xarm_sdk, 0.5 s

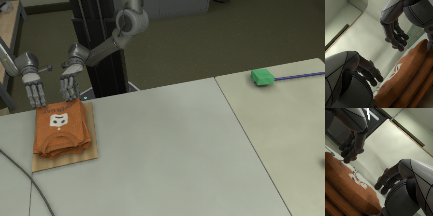R 455 -135 87, 70 24 -68, 57 40 72, 50, tips 13 17 134, 25 84 135, 6 84 135, -11 84 131. L 412 -13 85, 70 23 -68, -71 17 -68, 55, tips 12 -13 135, 25 -84 136, 7 -84 136, -11 -84 131. Base. Camera 1136 387 905, -64 -1 -77, -2 100 0
right.set_servo_cartesian([455.4, -134.8, 86.9, 133.2, 8.1, 116.3])
right.set_gripper_position(412)
right.move_thumb(13.1, 17.4, 134.0)
right.move_index(25.1, 84.0, 135.0)
right.move_middle(6.2, 83.7, 135.2)
right.move_ring(-11.2, 84.2, 131.3)
left.set_servo_cartesian([412.2, -12.8, 85.5, -134.9, 16.6, -87.7])
left.set_gripper_position(451)
left.move_thumb(12.3, -12.9, 134.8)
left.move_index(24.9, -83.9, 135.6)
left.move_middle(6.6, -84.2, 135.6)
left.move_ring(-11.3, -84.0, 131.3)
base.move(0.0, 0.0, 0.0)

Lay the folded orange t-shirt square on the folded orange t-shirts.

right.set_servo_cartesian([435.9, -141.7, 91.2, 135.4, 8.1, 116.6])
right.set_gripper_position(411)
right.move_thumb(13.6, 17.1, 134.0)
right.move_index(25.0, 84.8, 135.4)
right.move_middle(6.2, 83.6, 135.3)
right.move_ring(-11.1, 84.3, 131.2)
left.set_servo_cartesian([392.6, -20.9, 89.7, -137.3, 15.8, -88.4])
left.set_gripper_position(409)
left.move_thumb(12.8, -17.4, 133.9)
left.move_index(25.3, -84.0, 135.2)
left.move_middle(6.8, -85.0, 134.8)
